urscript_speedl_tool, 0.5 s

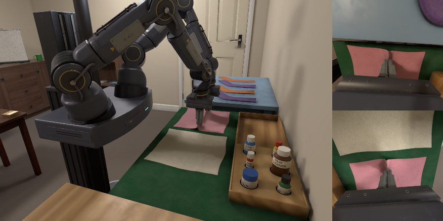R 134 393 841, 0 100 0, -92 0 38, 2. L 201 392 1004, 0 100 0, 92 0 -38, 2. Base. Camera 418, -1 37 93, 100 4 0

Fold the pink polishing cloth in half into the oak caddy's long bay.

speedl(in_tool([0.016, -0.042, -0.180, 0.08, -0.01, 0.00]), a=5) # right
rq_move(248) # right
speedl(in_tool([-0.016, 0.042, -0.181, -0.08, 0.00, -0.01]), a=5) # left
rq_move(248) # left
set_base([0.000, 0.000, 0.000])
